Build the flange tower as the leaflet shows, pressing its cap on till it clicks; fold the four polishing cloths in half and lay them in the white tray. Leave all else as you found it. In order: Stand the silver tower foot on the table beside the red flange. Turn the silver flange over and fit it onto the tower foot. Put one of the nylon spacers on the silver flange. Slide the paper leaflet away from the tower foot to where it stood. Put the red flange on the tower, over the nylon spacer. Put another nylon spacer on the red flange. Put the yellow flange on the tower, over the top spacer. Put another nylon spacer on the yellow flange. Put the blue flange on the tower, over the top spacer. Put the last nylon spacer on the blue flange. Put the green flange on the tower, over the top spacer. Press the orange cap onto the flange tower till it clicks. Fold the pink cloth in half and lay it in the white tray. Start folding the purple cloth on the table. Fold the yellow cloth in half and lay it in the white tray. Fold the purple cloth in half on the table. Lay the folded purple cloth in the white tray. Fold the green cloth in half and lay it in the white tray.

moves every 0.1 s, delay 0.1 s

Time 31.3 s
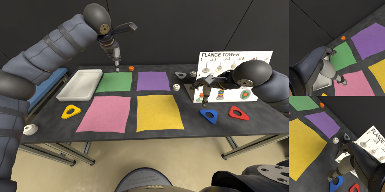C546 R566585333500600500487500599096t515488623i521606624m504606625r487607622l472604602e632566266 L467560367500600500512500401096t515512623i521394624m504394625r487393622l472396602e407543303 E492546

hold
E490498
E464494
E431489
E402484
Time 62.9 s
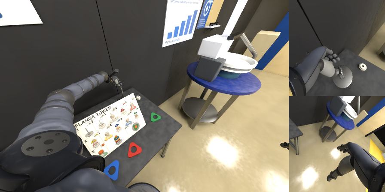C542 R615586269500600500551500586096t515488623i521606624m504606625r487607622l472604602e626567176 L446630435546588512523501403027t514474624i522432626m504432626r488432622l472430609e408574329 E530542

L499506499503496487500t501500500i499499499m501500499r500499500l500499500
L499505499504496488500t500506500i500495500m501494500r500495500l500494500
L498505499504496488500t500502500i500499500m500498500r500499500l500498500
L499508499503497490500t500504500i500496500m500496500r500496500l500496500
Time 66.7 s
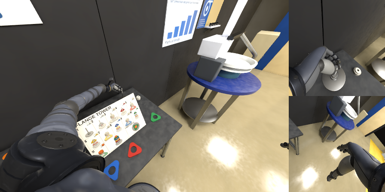C542 R615586269500600500551500586096t515488623i521606624m504606625r487607622l472604602e626567176 L446643435567571523532500405004t515461623i519441625m504442625r488448622l472446610e409587325 E530542

L499500499t507465481i504523490
L499497500
L499494500t507466481
L500490500m501513493
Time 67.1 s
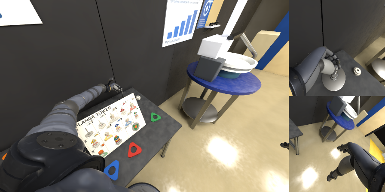C542 R615586269500600500551500586096t515488623i521606624m504606625r487607622l472604602e626567176 L446643434567571522532500405004t514461623i521442626m504442626r488448622l472446610e409587324 E530542

L500488500
hold
hold
L500489499
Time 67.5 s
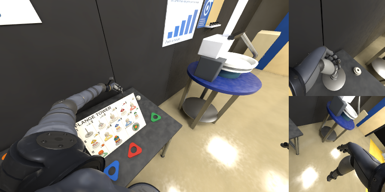C542 R615586269500600500551500586096t515488623i521606624m504606625r487607622l472604602e626567175 L446642434567571522532499405004t514461623i522442625m504442626r488448622l472446610e409585323 E530542

Lt507465480i497521490m501513494
hold
hold
hold
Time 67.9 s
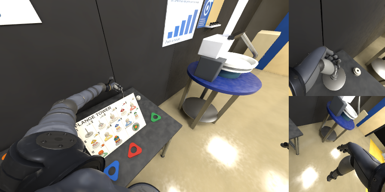C542 R615586269500600500551500586096t515488623i521606624m504606625r487607622l472604602e626567175 L446642434567571522532499405002t511459623i525443625m503441626r488448622l472446610e409585324 E530542

hold
hold
hold
hold
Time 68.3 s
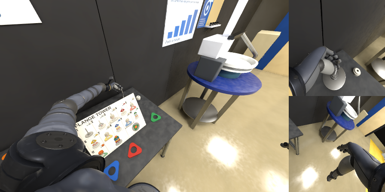C542 R615586269500600500551500586096t515488623i521606624m504606625r487607622l472604602e626567175 L446641434567571522532499405002t510459622i525444625m503440627r488448622l472446610e409585324 E530542

hold
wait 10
L499489497
L499485497
L499483497
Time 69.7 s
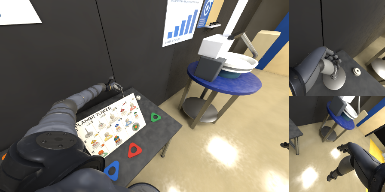C542 R615586269500600500551500586096t515488623i521606624m504606625r487607622l472604602e626567175 L446641434567571522532499405002t510459622i525445625m503440627r488448622l472446610e408585323 E530542

L498480496
Le494492500
L499488497t511468482i495517492
hold
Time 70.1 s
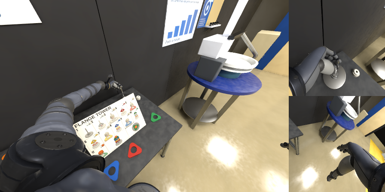C542 R615586269500600500551500586096t515488623i521606624m504606625r487607622l472604602e626567175 L446637434567571522532499405001t508457622i525445625m503438627r488448622l472446610e406582323 E530542

hold
L499492498502500500500
hold
hold
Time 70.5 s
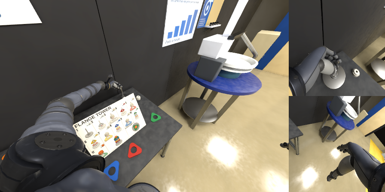C542 R615586269500600500551500586096t515488623i521606624m504606625r487607622l472604602e626567175 L446637434567571522532500405000t507457621i525446625m503438627r488448622l472446610e407582323 E530542

hold
hold
hold
hold
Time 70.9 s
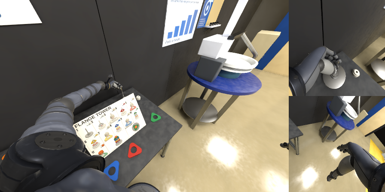C542 R615586269500600500551500586096t515488623i521606624m504606625r487607622l472604602e626567175 L446637434567571522532500405000t507457621i525446625m503438627r488448622l472446610e407582323 E530542

hold
hold
hold
hold
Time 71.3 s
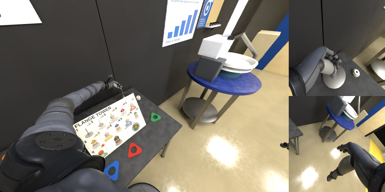C542 R615586269500600500551500586096t515488623i521606624m504606625r487607622l472604602e626567175 L446637434567571522532500405000t507457621i525446625m503438627r488448622l472446610e407582323 E530542

L500490495
L500489494
L500489495
hold
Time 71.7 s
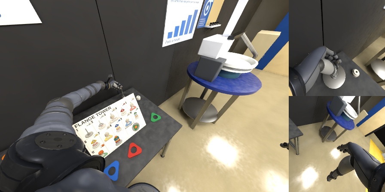C542 R615586269500600500551500586096t515488623i521606624m504606625r487607622l472604602e626567175 L446636433567571522532500405000t507457621i525446625m503438627r488448622l472446610e406582323 E530542

hold
hold
L499493497
L499495497
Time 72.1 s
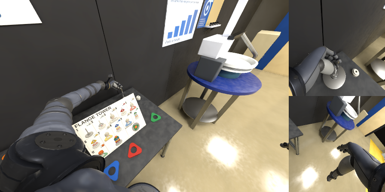C542 R615586269500600500551500586096t515488623i521606624m504606625r487607622l472604602e626567175 L446636433567571522531500405000t507457621i525446625m503438627r488448622l472446610e405581323 E530542

L499497497
L499498497
L500498497
L500498497
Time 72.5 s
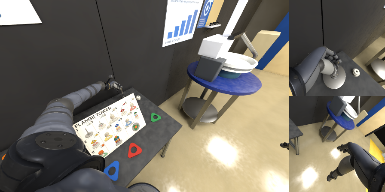C542 R615586269500600500551500586096t515488623i521606624m504606625r487607622l472604602e626567175 L446638433567571522532500405000t507457621i525446625m503438627r488448622l472446610e406583323 E530542

L499497497
L499497497
L499497497
L499497497
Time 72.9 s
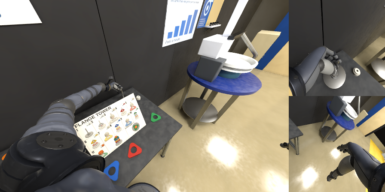C542 R615586269500600500551500586096t515488623i521606624m504606625r487607622l472604602e626567175 L446641433567571522532500405000t507457621i525446625m503438627r488448622l472446610e407584323 E530542

L499498497
L499500496
L499502496
L499504496
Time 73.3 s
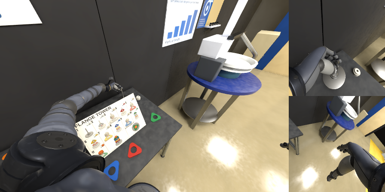C542 R615587269500600500551500586096t515488623i521606624m504606625r487607622l472604602e626567175 L446641434567570523532500405000t507457621i526445625m503438627r488448622l472446610e408586324 E530542

L498504496
L498494498501500500500
L498494496500500500500t511471484i493519491
hold
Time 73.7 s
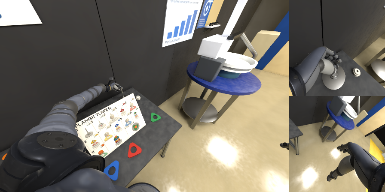C542 R615587269500600500551500586096t515488623i521606624m504606625r487607622l472604602e626567175 L446641434567570523532501405000t508456621i526444625m503438628r488448622l472446610e408586324 E530542

hold
Li491515492
hold
hold
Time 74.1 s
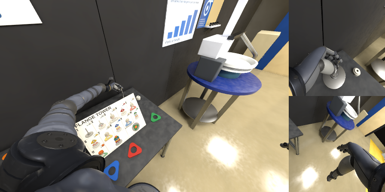C542 R615586269500600500551500586096t515488623i521606624m504606625r487607622l472604602e626567175 L446641434567570523532500405000t508456621i528446624m503438627r488448622l472446610e408585323 E530542

L498497497i494518491
L498499496
L498500496
L499507496499500501500t513476489i502517492m502515493
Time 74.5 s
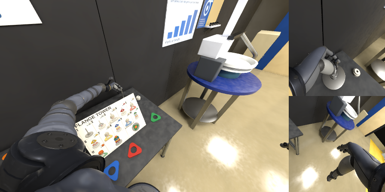C542 R615586269500600500551500586096t515488623i521606624m504606625r487607622l472604602e626567175 L446641434567570524532501405001t504456620i518443625m502437628r488448622l472446610e408585323 E530542

Lt506490497i502507498m501506498
Lt501501500i501499500m500499500r500499500l500499500
L497506496t500502500i499498500m500498500r500498500l500498500
Lt500504500i499498499m500498499r500496500l500496500
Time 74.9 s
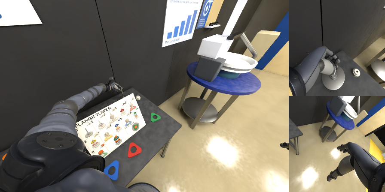C542 R615587269500600500551500586096t515488623i521606624m504606625r487607622l472604602e626567176 L446641435567570524532501405003t504456621i520441626m502435628r488448622l472446610e408586324 E530542

Lt500505500i499498499m500498499r500495500l500495500
Lt504515502i499491499m501494498r500487500l500488500
Lt507522503i499482499m501487497r500478500l500478500
Lt508520503i500482498m502488496r500482500
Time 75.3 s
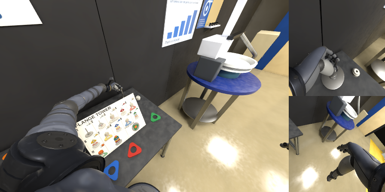C542 R615587269500600500551500586096t515488623i521606624m504606625r487607622l472604602e626567176 L446641435567570524532501405016t505463621i520434626m502429627r488442622l472440610e409586324 E530542

Lt506512502i501489499m502495499r500488500l501489499
Lt504505501i501500500m501502500l501497499
L503502499i501505501
R501500499 Lt502501500l500499500
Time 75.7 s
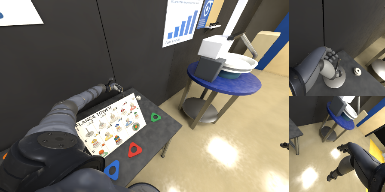C542 R615586269500600500551500586096t515488623i521606624m504606625r487607622l472604602e626567176 L446642434567570523532501405048t513482624i520418624m504420625r487423622l473421609e409586324 E530542

R500500499
Li500501500
hold
hold
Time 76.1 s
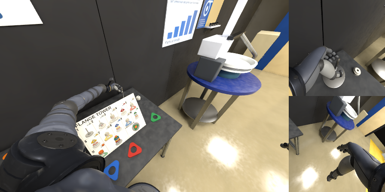C542 R615586269500600500551500586096t515488623i521606624m504606625r487607622l472604602e626566176 L446643434567571523532501405046t515483624i521422625m504423625r487423622l473420609e409586324 E530542

R500500501 L499500500
hold
L500498500499501501500t500503500i500498500m500498500r500497500l500497500
L501494501498502504500
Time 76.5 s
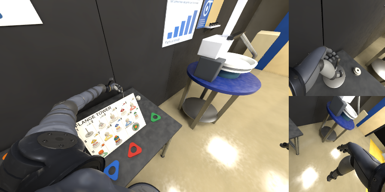C542 R615587269500600500551500586096t515488623i521606624m504606625r487607622l472604602e626567176 L446643434567571523532501405046t515483624i521423625m504423625r487423622l473420609e409587324 E530542

L501491501497502508500t500507500i500493500m500493500r500493500l500496500
L501489502496502512500l500497500
L501489502495503514500t500506500i500494500m500494500r500494499l500494500
L501490502496503514500t500504500i500496500m500496500
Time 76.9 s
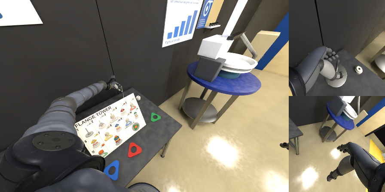C542 R615586269500600500551500586096t515488623i521606624m504606625r487607622l472604602e626567176 L446640434559579518529500404057t515489624i521417625m504417625r487416622l472416609e409582327 E530542

L502492501496502514500t500505500i500495500m500495500r500495500l500495499
L502494501496502515500
L502496501496502515500t500505500i500496500m500495500r500495500l500497499
L503496501496502514500i500497500
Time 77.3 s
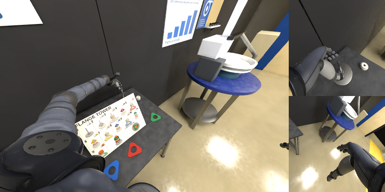C542 R615586269500600500551500586096t515488623i521606624m504606625r487607622l472604602e626567176 L446637435541591511526500403068t515494624i521411625m504411625r487411622l472410609e411577330 E530542

L503496501496502514500t500505500i500496500m500496500r500496500l500498499
L502497501496502515500l500498500
L502497500497502515500t500505500i500495500m500496500r500496500l500497499
L503497500497503514500i500497500
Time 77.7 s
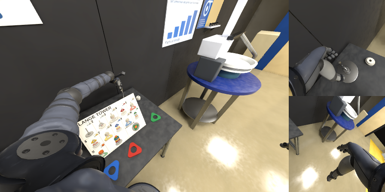C542 R615586269500600500551500586096t515488623i521606624m504606625r487607622l472604602e626567176 L446635435520598505523500403077t515499624i521407625m504407625r487407622l472407608e416575333 E530542

L502497501497502513500t500503500i500497500m500497500r500497500l500496498
L502498501497501510500r500498500
L501499500498501506500l500498499
Ll500499500
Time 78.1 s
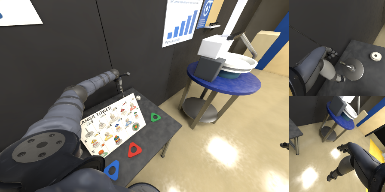C542 R615586269500600500551500586096t515488623i521606624m504606625r487607622l472604602e626567176 L446634435502600500520500402085t515503624i521403625m504404625r487403622l472403606e421573336 E530542

hold
hold
hold
hold
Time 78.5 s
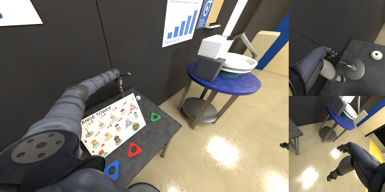C542 R615586269500600500551500586096t515488623i521606624m504606625r487607622l472604602e626567176 L446634435500600499519500402085t515503624i521403625m504403625r487403622l472402606e422573337 E530542

L500501501
L500503501
L500503501
L500502501
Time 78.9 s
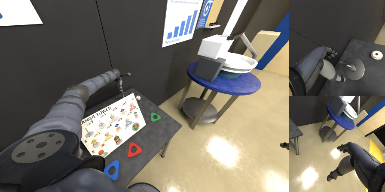C542 R615586269500600500551500586096t515488623i521606624m504606625r487607622l472604602e626567176 L446635435500600499520499402085t515503624i521403625m504403625r487403622l472402606e422574337 E530542

hold
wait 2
Lt500501500i499499500m500504500r500501500
Lt501503500i498496500m500522494r500517499l501505502
Lt501506499i496493499m501545475r501543485l503529503
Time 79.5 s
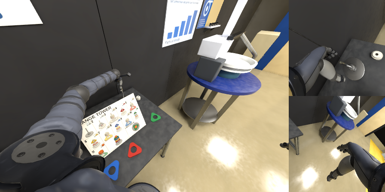C542 R615586269500600500551500586096t515488623i521606624m504606625r487607622l472604602e626567176 L446636435500600499520499402085t515503624i521403625m504404625r487403622l472402606e423574337 E530542

Lt500507499i495493499m502545458r502553460l507556484
Lt500506499m503529457r502537451l506551460
Lr502515461l503528454
Ll500504469
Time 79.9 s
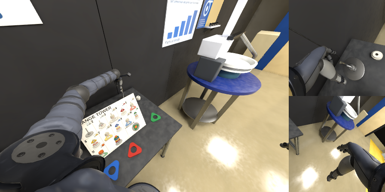C542 R615586269500600500551500586096t515488623i521606624m504606625r487607622l472604602e626567176 L446636435500600499520499402072t515511623i516395624m506454585r489458586l478457592e423574337 E530542

Ll500500490
Lt500497501i500503501m500500499r500500497l501499495
L500501501t500496501i500504501
L500503502t500493501i500506501r500500499
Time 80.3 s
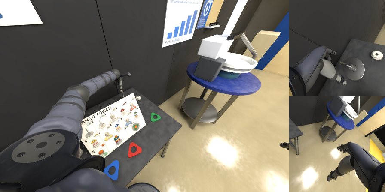C542 R615586269500600500551500586096t515488623i521606624m504606625r487607622l472604602e626567176 L446636435500600499520499402070t515512623i515397625m506456575r490460567l479462562e423574337 E530542

L501504503t500488501i500511500
L501505504t500487500i500511500
L500506504t500489500i500510500
L500507503501500500500t500490500i500511500
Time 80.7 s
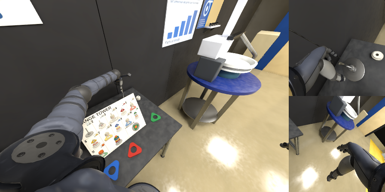C542 R615586269500600500551500586096t515488623i521606624m504606625r487607622l472604602e626567176 L446637437500600499519499402052t515499625i515409626m506456574r490460566l479461559e425575338 E530542

L500507502t500488500i500511500
L499507501t500489500i500510500
L500507500t500490500i500506500
L500508500t500491500i500506500
